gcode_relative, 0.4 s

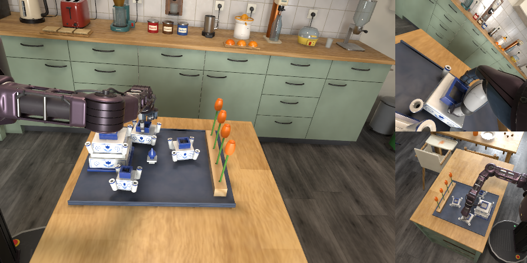R 520 7 935, 0 0 -100, 46 89 0, 45, tips 12 6 105, 20 63 105, 5 63 105, -8 34 52, -17 33 47. Base. Camera 294 -925 1534, 37 76 -54, 92 -38 9

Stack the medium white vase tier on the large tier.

G91 G1 X0.7 Y0.4 Z22.7 A0.0 B0.0 C0.0 S29.8
M100 (ring) 0.1 -0.1 -2.1
M100 (little) -0.5 0.1 -2.9
